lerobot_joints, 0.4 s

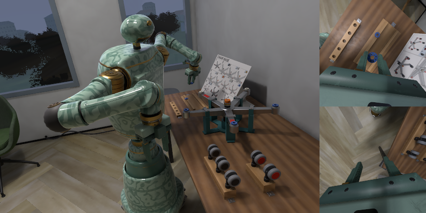R joints 86 89 -68 118 -128 122 -169, 370 -442 299, 0 0 -100, 42 91 0, 63. L joints 69 119 -88 129 107 -96 11, 160 545 189, -28 19 -94, 53 85 1, 28. Torso joints 300. Base. Camera 684 -954 737, -44 80 -41, 90 42 -13
{"right_j1.pos": 85.9, "right_j2.pos": 89.3, "right_j3.pos": -67.5, "right_j4.pos": 117.8, "right_j5.pos": -127.6, "right_j6.pos": 122.1, "right_j7.pos": -168.5, "right_grip.pos": 57, "left_j1.pos": 68.5, "left_j2.pos": 119.3, "left_j3.pos": -88.2, "left_j4.pos": 129.5, "left_j5.pos": 107.0, "left_j6.pos": -96.0, "left_j7.pos": 11.5, "left_grip.pos": 26, "t1.pos": 299.7, "forward.pos": 0.0, "left.pos": 0.0, "turn_left.pos": 0.0}

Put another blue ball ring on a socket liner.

{"right_j1.pos": 85.9, "right_j2.pos": 89.3, "right_j3.pos": -67.5, "right_j4.pos": 117.7, "right_j5.pos": -127.6, "right_j6.pos": 122.1, "right_j7.pos": -168.5, "right_grip.pos": 57, "left_j1.pos": 61.1, "left_j2.pos": 110.2, "left_j3.pos": -65.7, "left_j4.pos": 134.5, "left_j5.pos": 127.5, "left_j6.pos": -113.7, "left_j7.pos": 35.7, "left_grip.pos": 1, "t1.pos": 299.9, "forward.pos": 0.1, "left.pos": 0.0, "turn_left.pos": 0.0}
